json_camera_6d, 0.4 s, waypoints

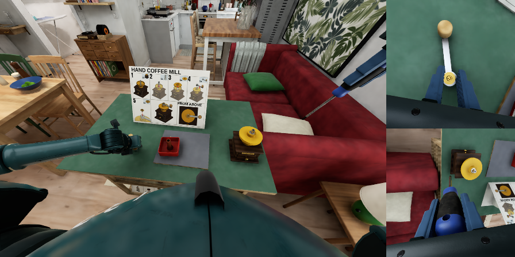R 395 -117 309, -23 55 81, -96 0 -27, 32. L -282 83 613, -12 22 97, 97 -18 16, 20. Base. Head 5 48. Camera 1394, 0 -67 -74
{"right": {"position": [0.395, -0.117, 0.309], "rotation": [0.149, 0.836, -0.528, -0.963, 0.001, -0.270], "gripper": 0.032}, "left": {"position": [-0.282, 0.083, 0.613], "rotation": [-0.209, -0.959, 0.192, 0.971, -0.180, 0.156], "gripper": 0.020}, "base": [0.000, 0.000, 0.000], "head": [0.086, 0.839]}

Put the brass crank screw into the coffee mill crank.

{"right": {"position": [0.395, -0.117, 0.308], "rotation": [0.149, 0.836, -0.528, -0.963, 0.001, -0.270], "gripper": 0.000}, "left": {"position": [-0.282, 0.083, 0.613], "rotation": [-0.210, -0.959, 0.192, 0.971, -0.182, 0.156], "gripper": 0.008}, "base": [0.000, 0.000, 0.000], "head": [0.086, 0.838]}
